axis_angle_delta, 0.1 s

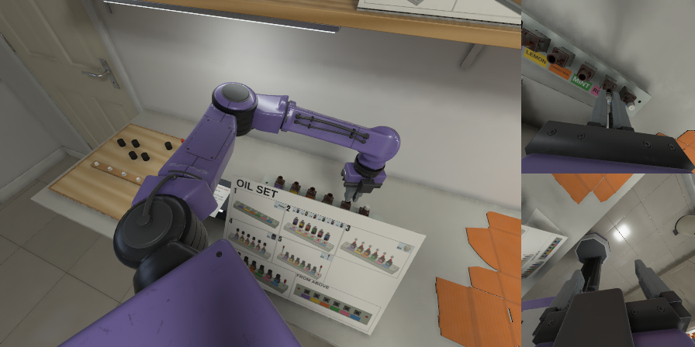R 310 -280 1242, 0 0 -100, 0 -100 0, 94. L 539 200 984, 0 0 -100, 77 -64 0, 10. Base. Head 53 50. Camera 97 61 1537, 39 51 -77, 80 -60 0

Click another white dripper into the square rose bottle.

right position: 0.0 0.0 0.0
left position: 0.1 0.1 -1.5; gripper: 0.0
base: 0.0 0.0 0.0
head: -0.1 0.0
